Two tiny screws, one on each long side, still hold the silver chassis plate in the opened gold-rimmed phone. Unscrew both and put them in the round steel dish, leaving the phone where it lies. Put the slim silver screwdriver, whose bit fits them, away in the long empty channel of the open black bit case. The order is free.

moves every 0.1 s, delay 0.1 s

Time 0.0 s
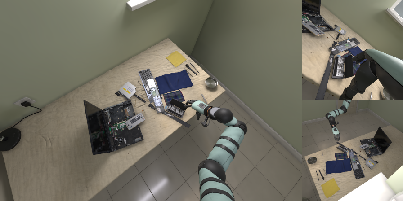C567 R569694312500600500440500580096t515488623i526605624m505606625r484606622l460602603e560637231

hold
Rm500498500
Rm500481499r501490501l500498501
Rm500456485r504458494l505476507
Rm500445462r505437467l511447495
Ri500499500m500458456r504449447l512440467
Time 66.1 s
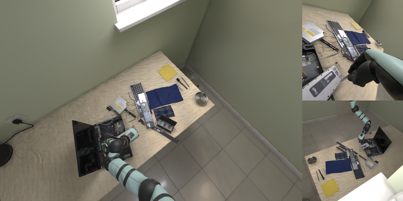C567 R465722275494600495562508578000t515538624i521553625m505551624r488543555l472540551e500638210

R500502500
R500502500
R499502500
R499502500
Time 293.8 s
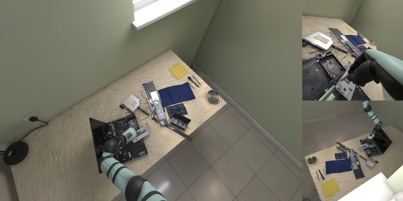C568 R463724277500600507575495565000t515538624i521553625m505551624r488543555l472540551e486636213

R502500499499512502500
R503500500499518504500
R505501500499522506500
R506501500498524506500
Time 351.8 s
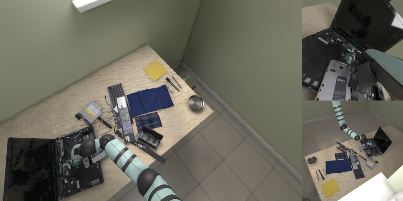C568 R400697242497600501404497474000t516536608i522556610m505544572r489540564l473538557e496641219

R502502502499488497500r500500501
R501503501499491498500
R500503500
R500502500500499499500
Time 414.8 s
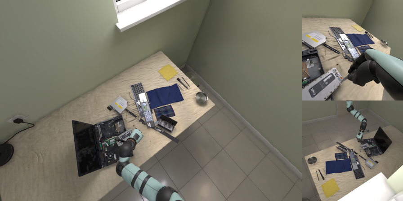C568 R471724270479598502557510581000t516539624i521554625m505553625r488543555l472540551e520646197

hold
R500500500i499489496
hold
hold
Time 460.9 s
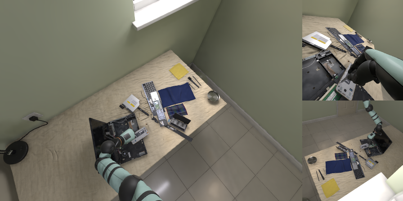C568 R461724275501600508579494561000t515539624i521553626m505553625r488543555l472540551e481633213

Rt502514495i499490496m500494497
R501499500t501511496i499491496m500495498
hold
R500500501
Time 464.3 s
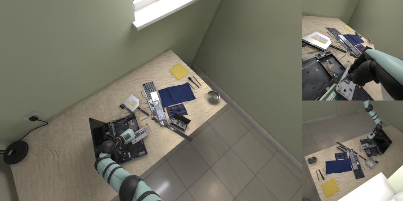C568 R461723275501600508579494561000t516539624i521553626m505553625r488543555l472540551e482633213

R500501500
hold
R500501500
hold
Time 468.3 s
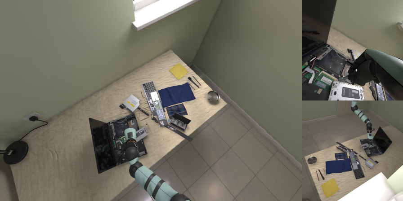C568 R459724275496599512467488593000t515539624i521553625m505553625r488543555l472540551e529648193

R502500500500471501500
R502501500500471501500
R502501499500472501500
R502501501499472501500
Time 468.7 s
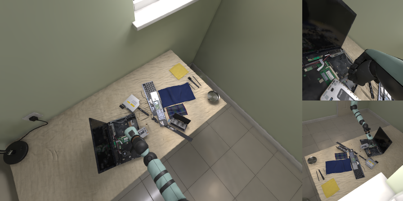C568 R460724274491599509430487571000t515539624i521553625m505553625r488543555l472540551e531648190

R501501501499471500500
R502500501499471500500
R502500501499471501500
R502501501499471501500
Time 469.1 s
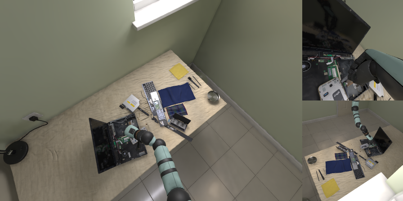C568 R460724275488599506409487540000t515539624i521553625m505553625r488543555l472540551e526647201

R501500501500471500500
R501500501500471499500
R499500500500471498500
R499500499501471497500
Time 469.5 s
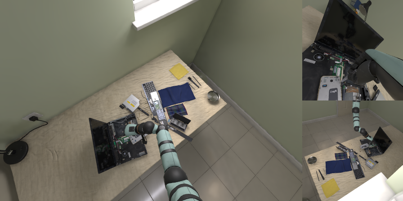C568 R461724275487599500401487493000t515539624i521553625m505553625r488543555l472540551e523643222

R499500497503471497500
R499500496504472497500
R499500495504477498500t502514495i499489496m500495498
R500500496503483498500t502512495i499491496m500496498
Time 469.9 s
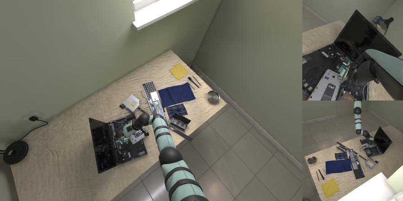C568 R460724274491600500413493452000t515539624i521553625m505553625r488543555l472540551e518635240

R501501498502491499500t501511496
hold
Rt501512496
R500500500499500499500t501513496
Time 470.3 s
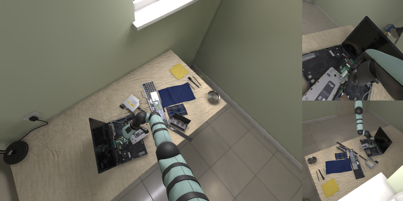C568 R460724273492600503422495438000t515539624i521553625m505553625r488543555l472540551e516632244

Rt501512496i499491497m500496499
R499500500500500500500
hold
Rt502513496m500495498
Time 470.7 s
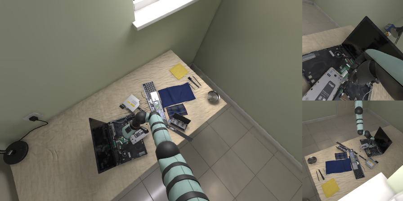C568 R460724273493600502422496438000t515539624i521554626m505553625r488543555l472540551e515632245

Rt502512496m500496498
hold
R500500500
R500499500
hold
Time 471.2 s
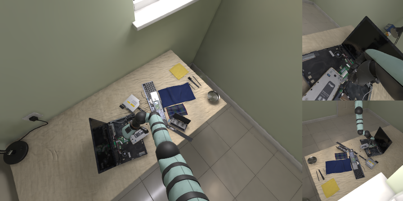C568 R460724273493600502422495438000t515539624i521553626m505553625r488543555l472540551e515632245

R500499500
R500498501
R500498501
R500497500
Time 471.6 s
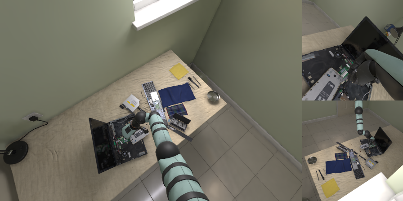C568 R460724273493600502422496438000t516539624i521553626m505553625r488543555l472540551e515632245

hold
R500498500
hold
hold
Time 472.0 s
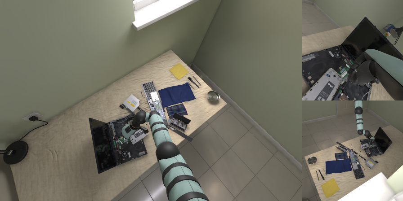C568 R460723273493600502422495438000t516539624i521553626m505553625r488543555l472540551e516632244

hold
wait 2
R500500502497512501500
R500499504495525502500
R502500503495533503500t501513495
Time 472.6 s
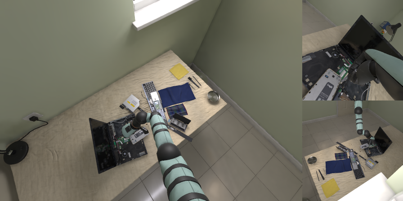C568 R460722274492600500414493449000t516539624i521553626m505553625r488543555l472540551e517633243

R501500502495539504500t501515494i499489495m500495497
R501501500496542503500t502517494i499488495m500493497
R500501499499542502500
R499500498501540501500t503517493
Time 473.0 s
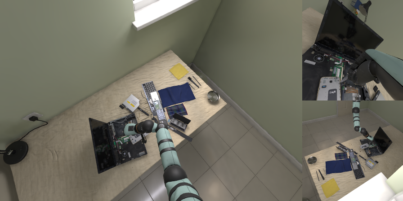C568 R460722275488599499401488506000t515539624i521553625m505553625r488543555l472540551e523644221

R499500498501536500500m500493496
R499499499501532500500
R499499499501531500500
R499500499501531500500
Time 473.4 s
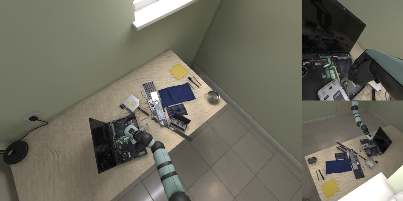C568 R460722275489599506417488555000t515540624i521553626m505553625r488543555l472540551e528648196

R499500499502530500500
R499500499502529499500
R499501499501529499500
R498500500501530499500
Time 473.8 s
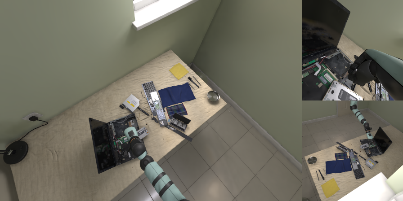C568 R459722274492599511450487585000t515540624i521553626m505553625r488543555l472540551e532647190

R499500500500530499500
R498500500500530499500
R498501501500534499500
R497501500500539499500
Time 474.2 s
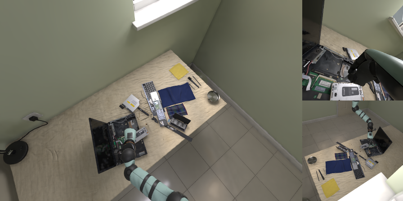C568 R459722275497599513487487598000t515540624i521553626m505553625r488543555l472540551e525648196

R497500500499540500500
R499499501498540501500
R502499502498539502500
R503498501498535503500
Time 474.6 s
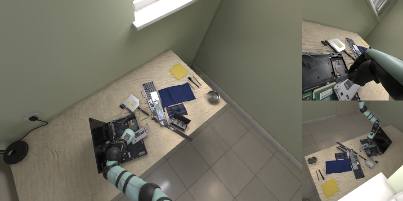C568 R459723275502599511551489585000t515540624i521553626m505553625r488543555l472540551e499642205

R505499500498531504500
R504499500499520503500
hold
Rt502515495m500494497
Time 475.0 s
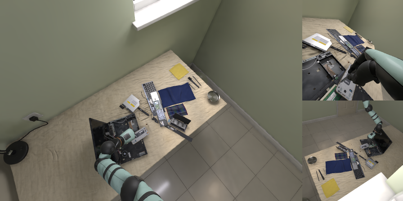C568 R461722275500600509579494561000t515540624i521553626m505553625r488543555l472540551e483634212

R500500500t501511496i499491496m500496498
hold
hold
hold
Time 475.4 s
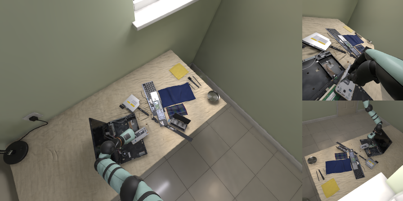C568 R461722275501600509579494561000t515539624i521553625m505553625r488543555l472540551e482634213

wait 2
R500501500
R500502500
R500503499
R499503499
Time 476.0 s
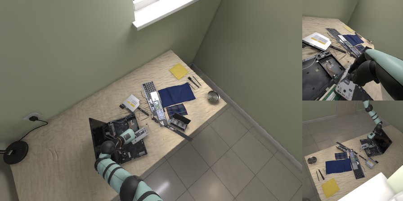C568 R461723275501600509579494561000t515539624i521553625m505553625r488543555l472540551e482633213

hold
hold
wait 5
R501500500
hold
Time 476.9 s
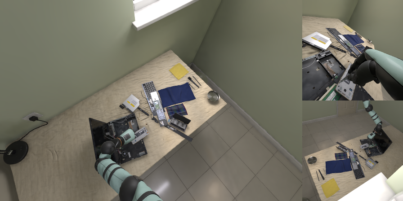C568 R461723275501600509579494561000t515539624i521553625m505553625r488543555l472540551e482633213

R501501500
R500501500
R500501500
hold
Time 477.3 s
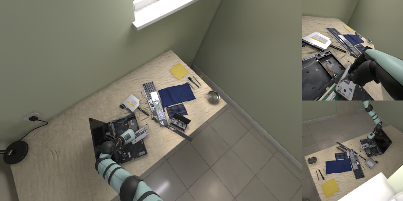C568 R461724275501600509579494561000t515539624i521553625m505553625r488543555l472540551e482633213

R500501500
R500502499
Rt502512496m500495498
Rt503514495i499490496m500494497
Rt503516494i499489496m500493497
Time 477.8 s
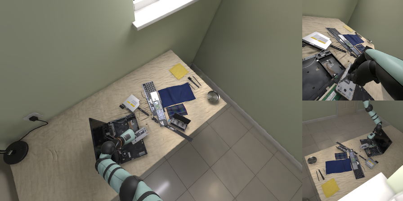C568 R461724275501600509579494561000t515539624i521553625m505553625r488543555l472540551e482633213

Rt503517493m500493496
Ri499488495
Rt502517494
hold
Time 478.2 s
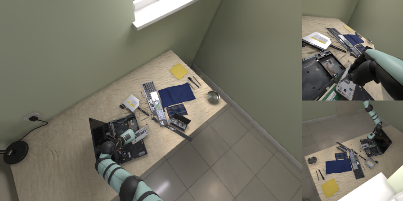C568 R461724275501600509579494561000t516540624i521553626m505553625r488543555l472540551e482633213

hold
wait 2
R500502500
R499502500499495499500
R499502500500489497500
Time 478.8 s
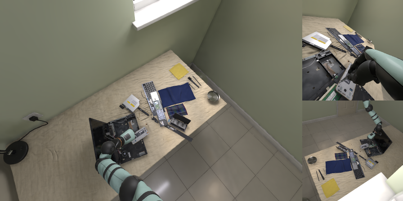C568 R460724275501600509578494562000t516539624i521553625m505553625r488543555l472540551e482633213

R499502499500484496500
R497503499500480496500
R498503499501478497500
R499502498501478497500
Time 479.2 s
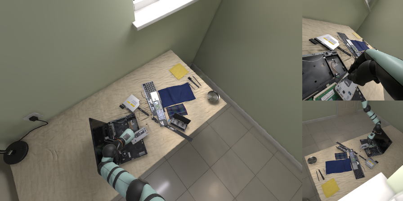C568 R459724275504599510560490580000t516539624i521553625m505553625r488543555l472540551e487637209

R500502498501481498500
R499502498501486499500
R501502499501492499500
R501502499
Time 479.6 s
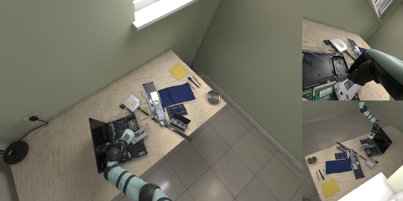C568 R459724275504599512538487592000t516539624i521553625m505553625r488543555l472540551e499642204

hold
hold
hold
R501502500499494500500
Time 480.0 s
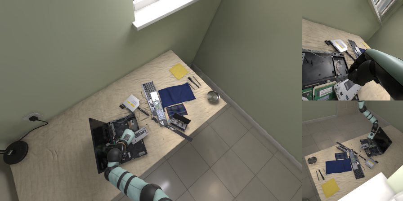C568 R459724275504599513537487592000t516539624i521553625m505553625r488543555l472540551e500643204

R501502500499486500500
R503502500500479500500
R502502499500474500500
R503502499500472500500
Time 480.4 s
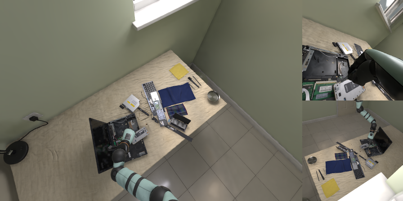C568 R459724275502599513514487598000t516539624i521553625m505553625r488543555l472540551e509645201

R503502499500472500500
R503502498500472500500
R502502498500472501500
R503502499500471501500
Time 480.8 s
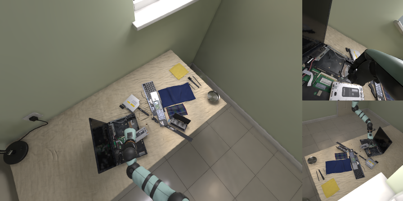C568 R459724275497599512473488595000t516540624i521553625m505553625r488543555l472540551e526648195

R503502499500471501500
R503502499500471501500m500494497
R502502499500472501500
R502502499499472501500
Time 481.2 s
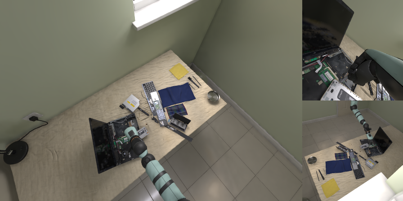C568 R460724275492599510435487575000t516540624i521553625m505553625r488543555l472540551e532648190

R502502500499472500500
R503502501500471500500
R502502500499471500500
R502502500499472500500
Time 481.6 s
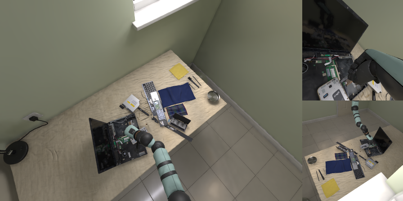C568 R460724275489599506410487542000t515540624i521553625m505553625r488543555l472540551e527648197

R501502500499472500500
R501502500499471500500
R501502500499471499500
R501501499500472498500
